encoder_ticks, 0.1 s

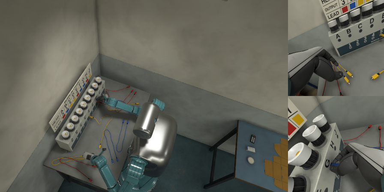R joints 21 13 -12 107 -16 -83 132, 575 -291 147, 83 22 -52, -2 -91 -42, 3, tips 15 34 124, 16 59 125, 7 45 63. L joints 6 29 -15 135 18 -82 47, 415 186 136, 9 -31 -94, -99 -15 -5, 12, tips 15 -28 124, 15 -66 125, 6 -44 74. Torso joints 349. Base. Camera 76 561 1726, 6 -55 -83, -94 -31 14
2287,2194,1912,3266,1871,1104,3552,3,15,34,124,16,59,125,7,45,63,2115,2376,1879,3584,2254,1119,2586,12,15,-28,124,15,-66,125,6,-44,74,349,0,0,2048

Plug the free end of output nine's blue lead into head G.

2282,2193,1911,3270,1868,1105,3554,3,16,35,124,16,57,125,7,44,69,2115,2376,1879,3584,2254,1119,2586,12,15,-28,124,15,-66,126,6,-43,74,349,0,0,2048
